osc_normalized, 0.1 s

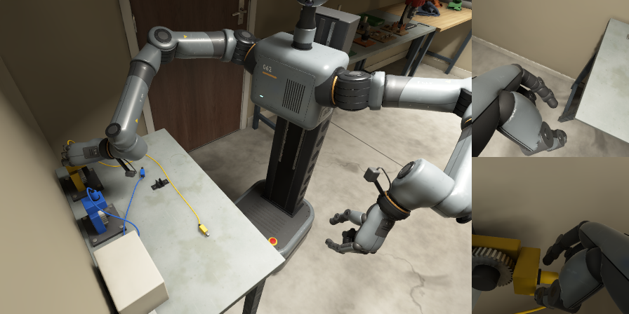R 712 -366 143, 2 -88 -47, 96 -11 26, 20, tips 16 21 124, 26 71 125, 6 43 75, -13 40 67. L 441 382 195, -9 -64 -77, -76 -45 46, 19, tips 17 -22 124, 26 -71 125, 6 -44 75, -13 -40 67. Base. Camera 881 416 769, -57 -45 -69, -65 75 5

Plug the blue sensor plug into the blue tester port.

[0.000, 0.099, 0.058, 0.000, 0.000, 0.000, 0.59, 0.000, 0.000, 0.000, 0.000, 0.000, 0.000, 0.000, 0.000, 0.000, 0.000, 0.000, 0.000, 0.024, -0.106, -0.015, -0.002, -0.014, -0.036, 0.61, 0.000, 0.000, 0.000, 0.000, 0.000, 0.000, 0.000, 0.000, 0.000, 0.000, 0.000, 0.000, 0.000, 0.000, 0.000]
